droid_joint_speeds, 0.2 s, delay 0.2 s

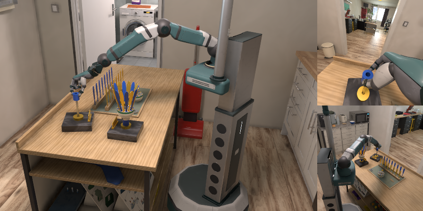R joints -52 64 60 9 44, 523 649 193, -15 48 -87, 95 32 1, 14, tips 15 27 124, 15 69 125, 7 45 62. Torso joints 730. Base. Camera -770 1526 882, 57 -69 -45, -76 -64 3

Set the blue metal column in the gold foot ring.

[0.00, 0.11, -0.04, -0.08, 0.00, 1.00, 0.000, 0.000, 0.000, 0.000, 0.000, 0.000, 0.000, 0.000, 0.000, 0.000, 0.000, 0.000, 0.00]
